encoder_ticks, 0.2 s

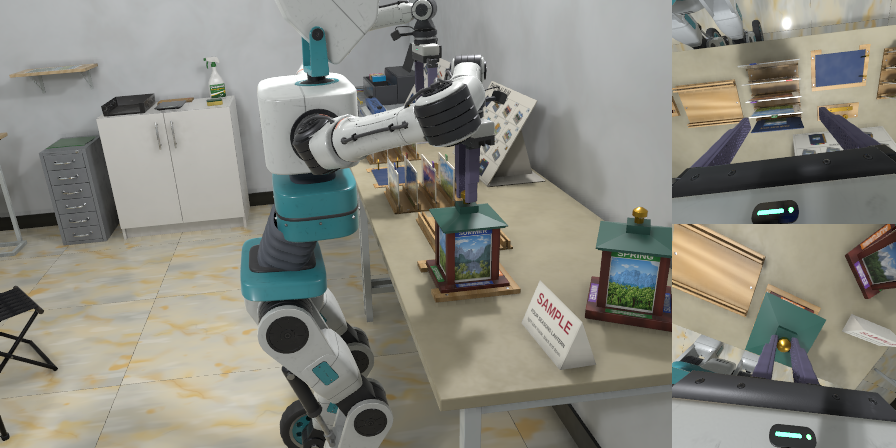R joints 118 54 -99 123 -69 93 56, 353 -207 197, 0 0 -100, 22 -98 0, 25. L joints -29 124 46 96 121 -98 29, 420 360 292, 0 0 -100, 0 100 0, 128. Torso joints 326. Base. Camera -44 -1366 634, 9 92 -37, 99 -13 -7
3388,2658,924,3450,1265,3103,2687,25,1716,3462,2573,3135,3422,937,2380,128,326,0,0,2048

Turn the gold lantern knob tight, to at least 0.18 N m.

3418,2655,889,3449,1274,3086,2992,0,1715,3462,2572,3134,3422,937,2380,128,326,0,0,2048
